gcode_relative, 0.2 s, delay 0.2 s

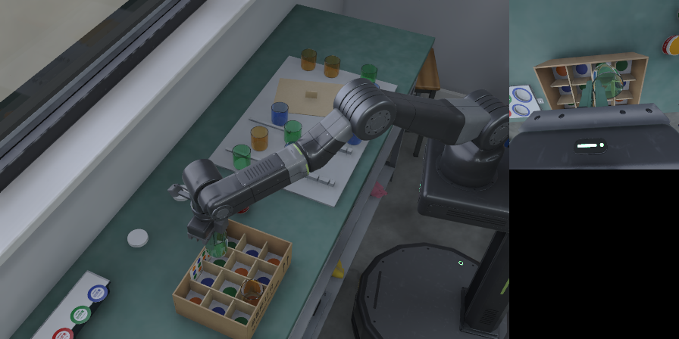R 650 447 963, 0 -1 -100, -17 -99 1, 4. Base. Camera 310 1194 2066, 20 -66 -72, -96 -28 -1

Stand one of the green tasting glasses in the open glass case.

G91 G1 X-0.1 Y0.0 Z-22.0 A0.0 B0.0 C0.0 S0.0
